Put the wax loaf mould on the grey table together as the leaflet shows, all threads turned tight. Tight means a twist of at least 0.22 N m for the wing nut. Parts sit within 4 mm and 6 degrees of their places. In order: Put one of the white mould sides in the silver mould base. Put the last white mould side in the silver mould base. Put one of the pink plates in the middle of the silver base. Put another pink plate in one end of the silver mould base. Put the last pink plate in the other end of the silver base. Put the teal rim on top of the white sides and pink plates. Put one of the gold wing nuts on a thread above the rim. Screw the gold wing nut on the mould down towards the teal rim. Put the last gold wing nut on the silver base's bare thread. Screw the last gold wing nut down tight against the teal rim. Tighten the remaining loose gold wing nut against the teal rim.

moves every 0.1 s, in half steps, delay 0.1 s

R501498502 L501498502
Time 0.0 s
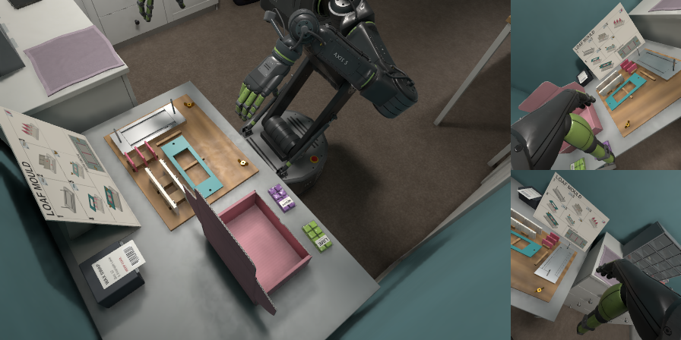C558 R441652488501600500418501443096t515488623i521606624m504606625r487607622l472604602e437625573 L512661405500600500583500556096t515512623i521394624m504394625r487393622l472396602e597649401

hold
Ri501500500r500489501l500498501
Ri502500500m501500500r500458494l502476507
Rm502500500r502437467l506446496
Rm502500500r503451448l507440468
Ri501500500l505464455
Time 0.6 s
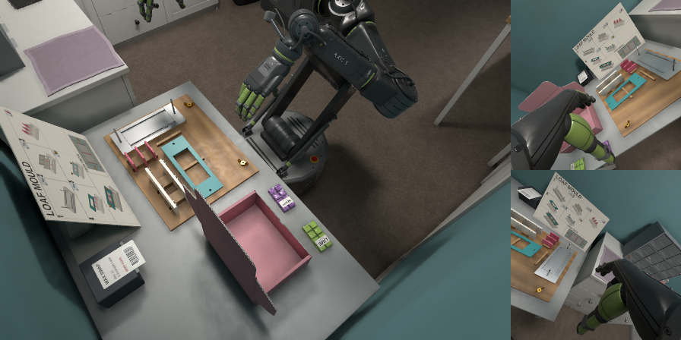C558 R441652488501600500418501443096t515488623i523605624m505606625r489548601l476560605e437625573 L512661405500600500583500556096t515512623i521394624m504394625r487393622l472396602e597649401

Rl501490466
Rl500501485
Rr500501495
Rl500501497 B503503505
B511510519
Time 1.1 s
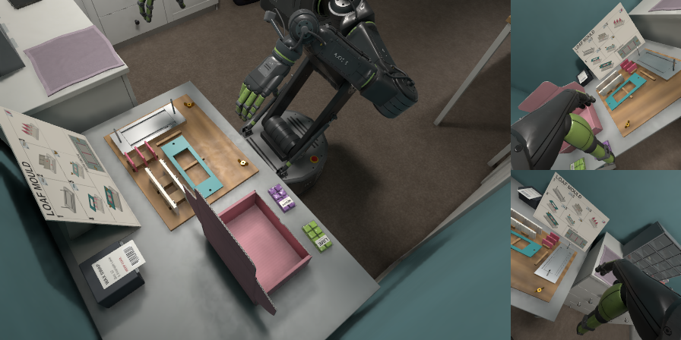C558 R441652488501600500418501443096t515488623i524605624m506606625r490540568l479539561e437625573 L512661405500600500583500556096t515512623i521394624m504394625r487393622l472396602e597649401

B521521537
B530530552
B535535561
B536536563
B533534558
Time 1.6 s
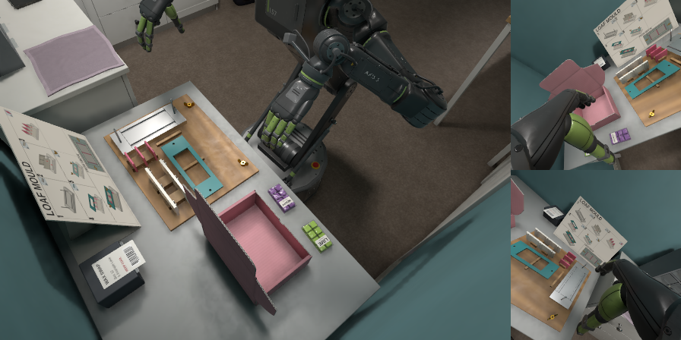C558 R446652450501600501428501430096t515488623i524605624m506606625r490540566l478539560e429625539 L530661380500600500573500569096t515512623i521394624m504394625r487393622l472396602e612649393

B528528549
B518518533
L499492514 B508508515
hold
hold
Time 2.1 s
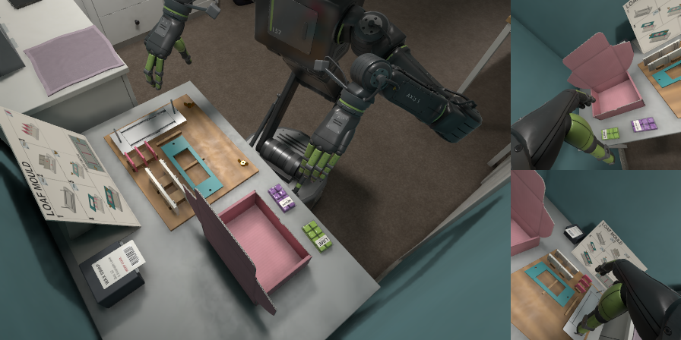C558 R455652422500600501438501422096t515488623i524605624m506606625r490540566l478539560e425625503 L547661365500600500563500578096t515512623i521394624m504394625r487393622l472396602e629649385

R498500501
hold
hold
hold
hold
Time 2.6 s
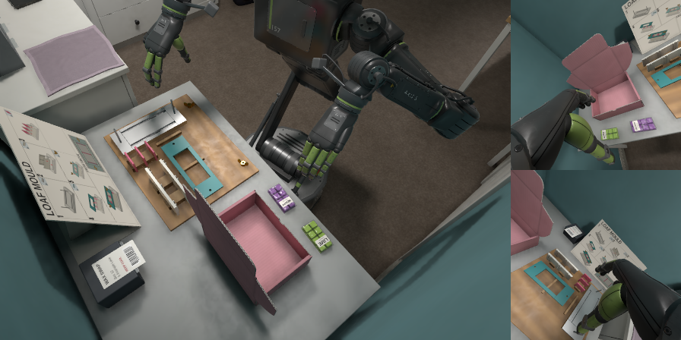C558 R454652422501600501438501422096t515488623i524605624m506606625r490540566l478539560e426625503 L546661364500600500563500577096t515512623i521394624m504394625r487393622l472396602e629649386

hold
hold
R500498502
R501500494
R504504476500504498500e507490479
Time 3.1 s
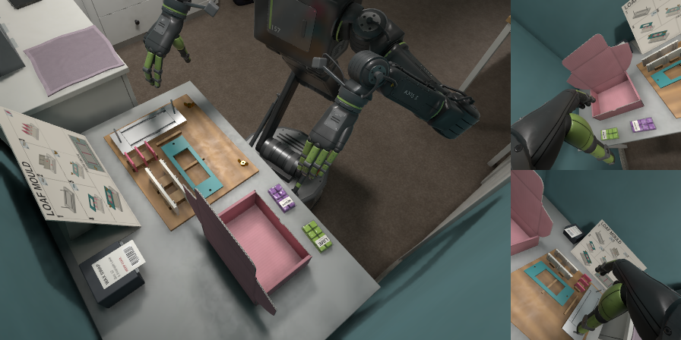C558 R455652422501600500438501422096t515488623i524605624m506606625r490540566l478539560e426625502 L546661365500600500563500577096t515512623i521394624m504394625r487393622l472396602e629649386

R503508453503508495500e515478463
R502510431503512495500e525466446
R499512419500518498500e536458437
R495508419498520501500e539458440
R488504429497520503500e540464444
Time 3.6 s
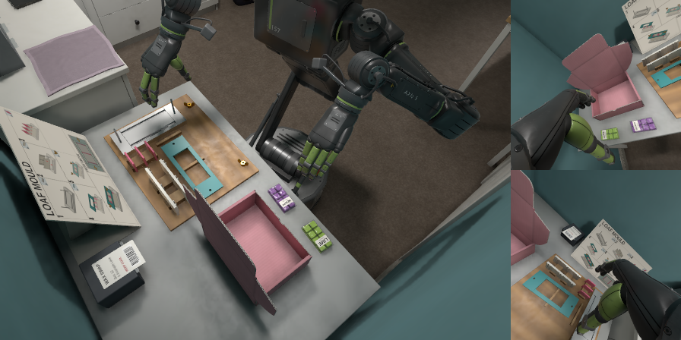C558 R455655406504600502430504429096t515488623i524605624m506606625r490540566l478539560e431618491 L546661365500600500563500577096t515512623i521394624m504394625r487393622l472396602e629649386

R486498445497516505500e535468457
R490496467495510505500e525478473
R495498488
R498498501498502501500
hold
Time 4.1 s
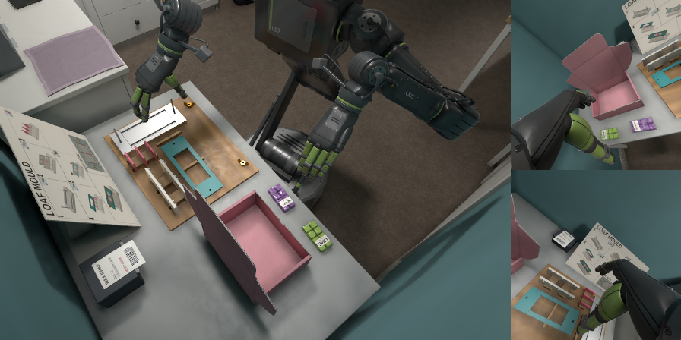C558 R453656395501600500423501437096t515488623i524605624m506606625r490540566l478539560e439611482 L546661365500600500563500577096t515512623i521394624m504394625r487393622l472396602e629649386

R500498502
Rt500503501i500496501m500496500
R499506494t500512501i500485501m500488500 L510498500
R498514481500500502500m500488500 L523498499
R498530458497500505500t500512500i500489500m500488500 L547498495
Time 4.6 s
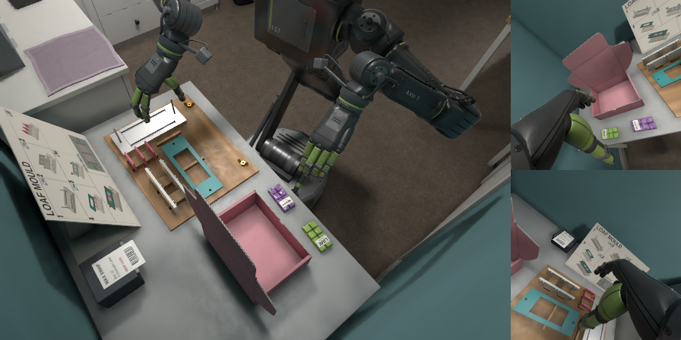C558 R452657393500600500422500437085t515496625i524594626m506598625r490540566l478539560e439611481 L548661364500600500563500577096t515512623i521394624m504394625r487393622l472396602e630649386

R497548437494500507500t500511500i500489500m500488500 L571498488
R497566436494500507500t500513500i500489500m500488500 L592498485
R497574446t500513500i500489500m500488500e523538454 L605498482
R496580466497500503500t500511500i500488500m500488500 L602496486e571412614
R495582486t500510500i500488500m500488500 L590494487e546444591
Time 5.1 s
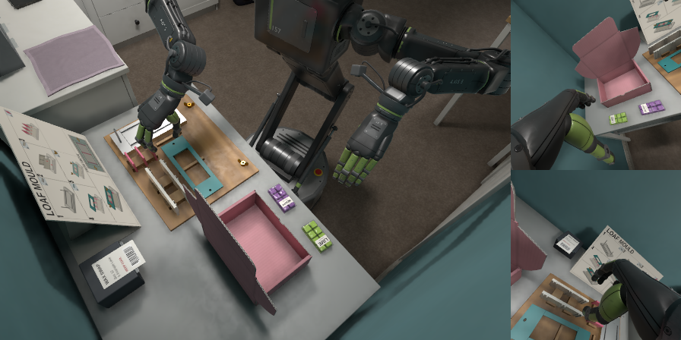C558 R452673378496600497423495437048t515515624i524577626m506579625r490540566l478539560e444619470 L570661360500600500563500577096t515512623i521394624m504394625r487393622l472396602e651632407

R496584499t500509500i500494500m500489500 L564496491e527474560
R498582501t500509500i500495500m500495500 L541498493
R500582502t500503500m500497500 L521498497
R500582502i500498500
R500574502t500505499i500496499m500495499r500500499
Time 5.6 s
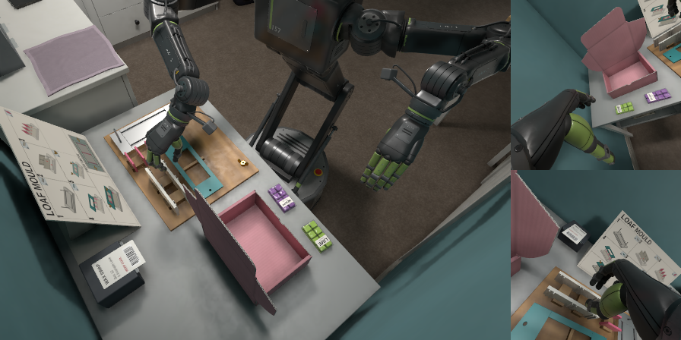C558 R451696377495600496423494437026t515526625i524566626m506567625r490540566l478539560e445631466 L583661358500600499563501578096t515512623i521394624m504394625r487393622l472396602e658624422

R499562504t500502500i500500499m500499500r499500500
R499544504i500501500r499500500e506520493
R499528504r500500501
R500512502r501500500 L499498504
hold
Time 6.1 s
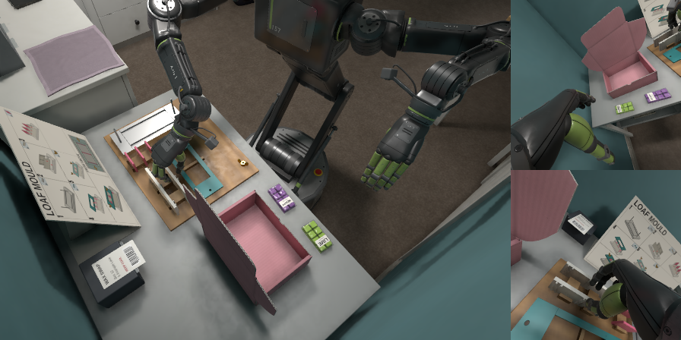C558 R451709377495600496423494437023t515527624i524566625m506565625r490540566l478539559e446639465 L583661358500600499563501578096t515512623i521394624m504394625r487393622l472396602e658624422

hold
hold
hold
R501496504
R501494506 L499496506
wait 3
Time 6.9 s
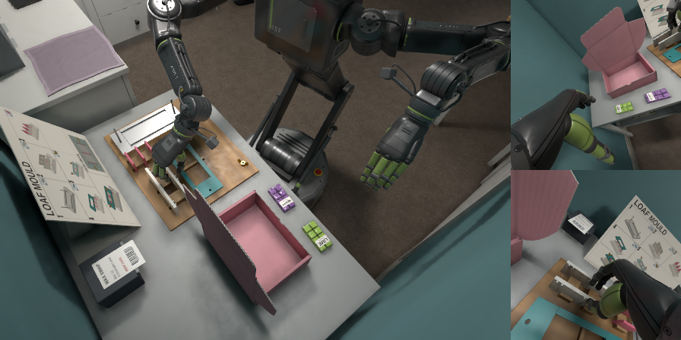C558 R451709377495600496423494437023t515527624i524566625m506566625r490540566l478539559e445639465 L582661358500600499563500578096t515512623i521394624m504394625r487393622l472396602e658624422

R498508501
R497520503498498500500
R499532504
R499538504
R499534504
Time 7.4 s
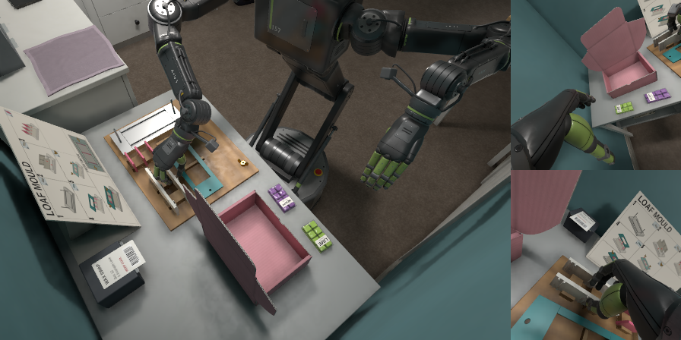C558 R451715377496600495423494436023t515527624i524566625m506566625r490540566l478539559e445643465 L582661358500600499563500578096t515512623i521394624m504394625r487393622l472396602e658624422

R500524502t500506500i500495500m500495500
R501512502
Rt500505500i500494500m500495500
Rt500500499i500494500m500495500
Rt500501500i500498500m500499500
